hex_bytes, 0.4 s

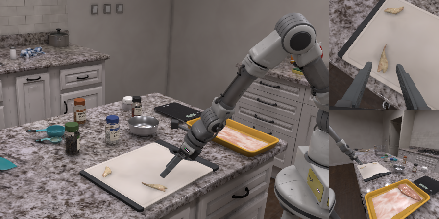R 46 637 1143, -53 83 17, 30 0 95, 51. Camera 1639, 2 35 94, 100 -6 0

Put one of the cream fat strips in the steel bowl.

7FD7FE8B68008008005CC
